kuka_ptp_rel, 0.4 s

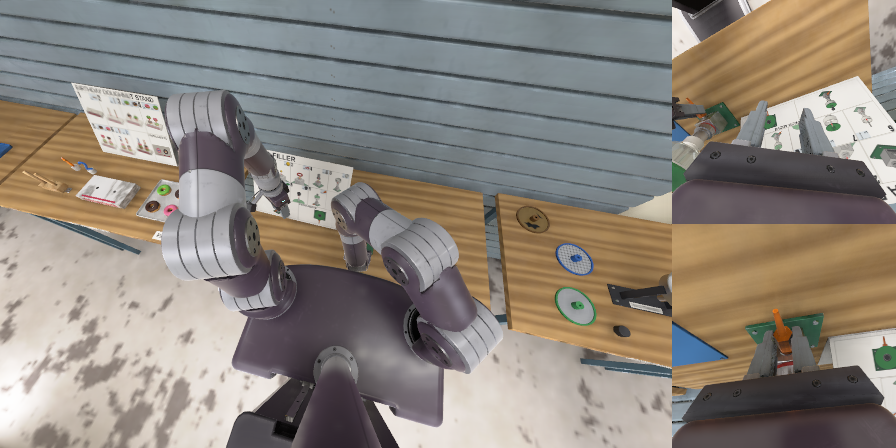R joints -49 58 42 96 34 -40 18, 325 -1 812, 47 0 -88, -1 100 -1, 24. L joints 20 5 55 97 0 23 -54, 346 296 1001, 0 0 -100, 56 83 -1, 46. Torso joints 832. Base. Camera 1 17 1687, 44 10 -89, 23 -97 0

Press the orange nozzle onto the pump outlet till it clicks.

R: PTP_REL {A1 1.50, A2 0.34, A3 -0.69, A4 -0.76, A5 -0.50, A6 0.60, A7 -1.55}
R: GRIP(13.2)
L: PTP_REL {A1 -0.06, A2 0.10, A3 -0.04, A4 -0.11, A5 -0.04, A6 0.07, A7 0.10}
